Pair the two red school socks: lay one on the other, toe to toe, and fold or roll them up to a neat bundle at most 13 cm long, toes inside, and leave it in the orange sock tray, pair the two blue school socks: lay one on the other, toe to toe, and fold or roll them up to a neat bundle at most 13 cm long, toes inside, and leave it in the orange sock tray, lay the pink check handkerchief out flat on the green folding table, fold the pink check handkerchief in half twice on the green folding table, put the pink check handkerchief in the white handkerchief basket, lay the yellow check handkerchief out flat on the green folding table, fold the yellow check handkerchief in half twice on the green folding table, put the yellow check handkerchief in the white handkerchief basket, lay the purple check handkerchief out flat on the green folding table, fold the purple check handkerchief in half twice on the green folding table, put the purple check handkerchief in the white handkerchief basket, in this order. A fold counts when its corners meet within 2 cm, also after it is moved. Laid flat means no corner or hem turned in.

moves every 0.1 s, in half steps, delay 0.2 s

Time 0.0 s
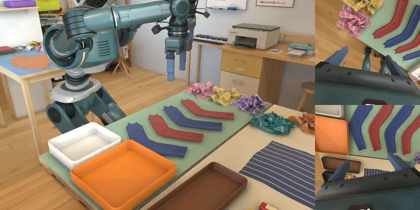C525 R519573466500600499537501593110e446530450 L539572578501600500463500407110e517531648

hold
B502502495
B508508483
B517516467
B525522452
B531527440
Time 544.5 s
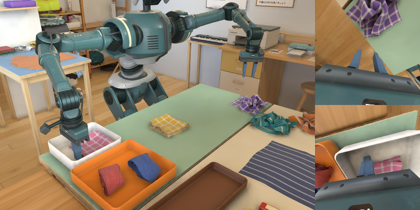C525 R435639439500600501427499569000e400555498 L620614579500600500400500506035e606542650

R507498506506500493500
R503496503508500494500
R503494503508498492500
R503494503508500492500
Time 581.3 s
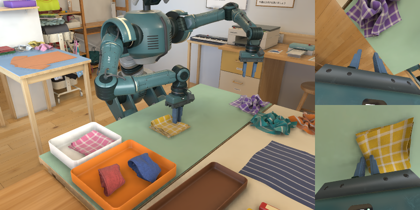C525 R523640505495600495427493432011e455591483 L620614579500600500400500506035e606542650

R493506494
R493506494
hold
hold
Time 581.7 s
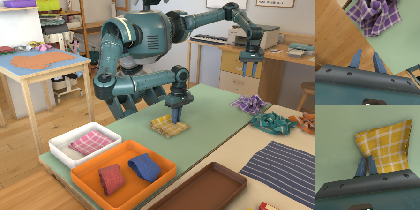C525 R522640504495600496427494432009e453590483 L620614579500600500400500506035e606542650

R496506499
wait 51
R496500499
R497494497
R497484497500500500495
R497474497
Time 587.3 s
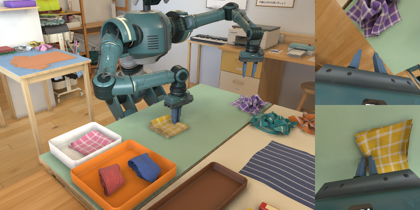C525 R522640504495600496427494432008e453590483 L620614579500600500400500506035e606542650

R497470495
R497470495
R495470495
R495470495
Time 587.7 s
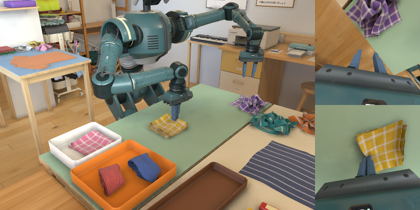C525 R521636503495600496427494432002e452588482 L620614579500600500400500506035e606542650

R495470495500500500490
R494472492
R492472492
R490472491e490472491
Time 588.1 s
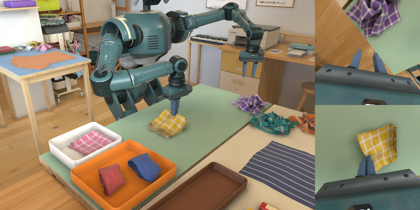C525 R520629502495600496427494432002e452585481 L620614579500600500400500506035e606542650

R490474491e490468491
R492476492e489474493
R491482494
R493486494
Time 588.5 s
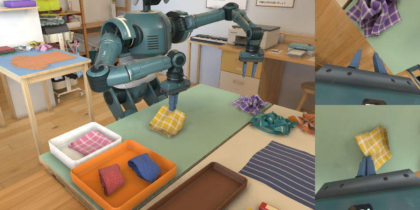C525 R518623500495600495427493432002e450580479 L620614579500600500400500506035e606542650

hold
hold
hold
hold
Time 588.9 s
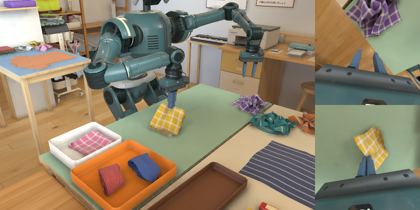C525 R516619499495600496427494432002e448578479 L620614579500600500400500506035e606542650

hold
R501504502
R503508503
R505512503
R507514506
R509518506
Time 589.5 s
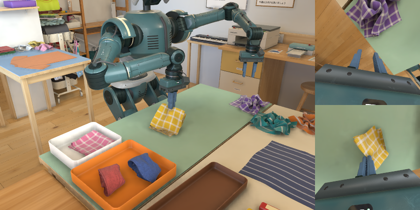C525 R517620499495600496427493432002e449578479 L620614579500600500400500506035e606542650

R509520506
R506522508
R506522508
R506522508
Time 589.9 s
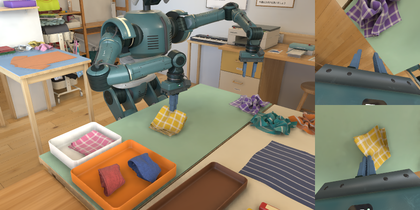C525 R518624501495600496427494432002e450580479 L620614579500600500400500506035e606542650

R509520506
R507522506
R504522507
R505522505
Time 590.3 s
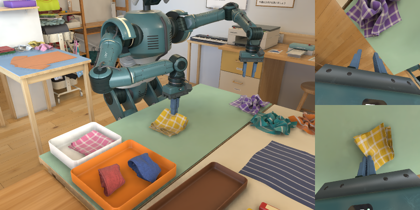C525 R520629502495600496427494432002e452583480 L620614579500600500400500506035e606542650

R507522506
R507524506
R505522505
R503520505
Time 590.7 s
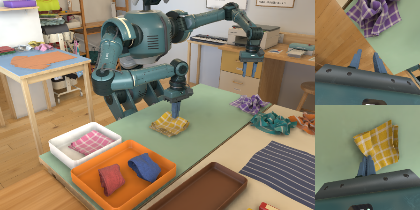C525 R521633503495600496427494432002e453585481 L620614579500600500400500506035e606542650

R503516505
R503516503
R503514503
hold
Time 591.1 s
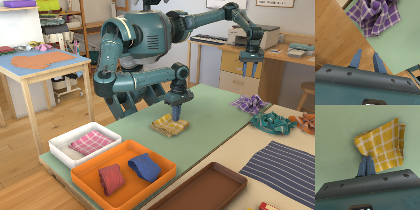C525 R522638505495600496427494432002e454587482 L620614579500600500400500506035e606542650

hold
hold
hold
R499504498500500500510
R499502498500500500513
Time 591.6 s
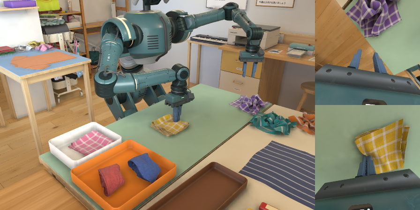C525 R523639505495600495427494432002e454587482 L620614579500600500400500506035e606542650

R499500498
R498496500500500500507
R498494500
R499492498
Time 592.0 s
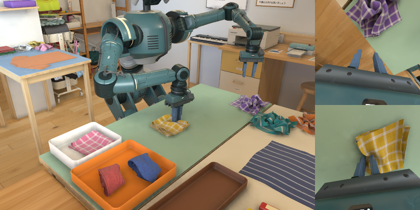C525 R523639505495600495427494432015e454587482 L620614579500600500400500506035e606542650

R499486498
R499480496500500500503
R500472494
R499466489
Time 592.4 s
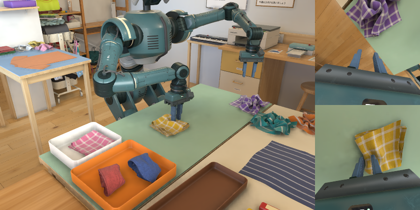C525 R522637505495600495427493432022e454587481 L620614579500600500400500506035e606542650

R498468485502500499500
R496472483505500495505
R495478478508502492500
R494482474511500490503
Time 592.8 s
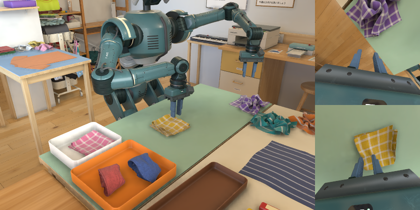C525 R522631502496600496427494432025e453584480 L620614579500600500400500506035e606542650

R491484469511500488500
R488486464512500486503
R487488460514500487500
R486490457513500489503
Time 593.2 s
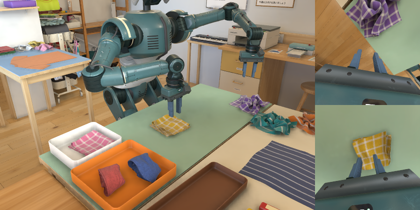C525 R520626497503600503427504432033e445581480 L620614579500600500400500506035e606542650

R486492457511500490500
R486496457511502490500
R488498464508502492500
R490500473506500493500
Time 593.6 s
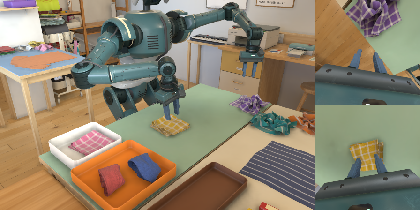C525 R517624488511599513428517433039e436578481 L620614579500600500400500506035e606542650

R496498484
hold
hold
hold
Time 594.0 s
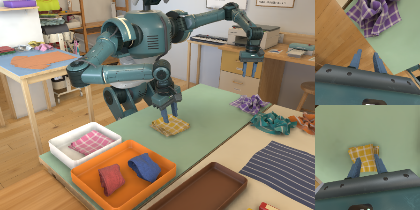C525 R515624482516597518428524434039e432577482 L620614579500600500400500506035e606542650

R496504501
R491510504500500498497
R488514507
R485516511500498498500
R485518509500498498496
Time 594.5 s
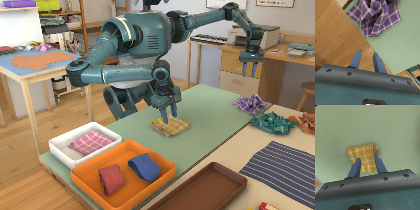C525 R515624482516597517428524434039e431577482 L620614579500600500400500506035e606542650

R486518507501498496493
R490520508
R492520506500500498500
R495522503
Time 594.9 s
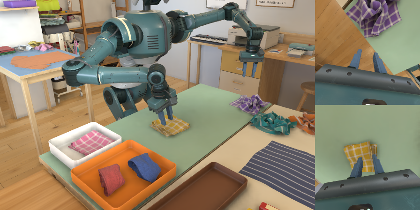C525 R512628484518597518430526434029e427577483 L620614579500600500400500506035e606542650

R498522501
R500524502498500501500
R501524502497500503497
R501518502
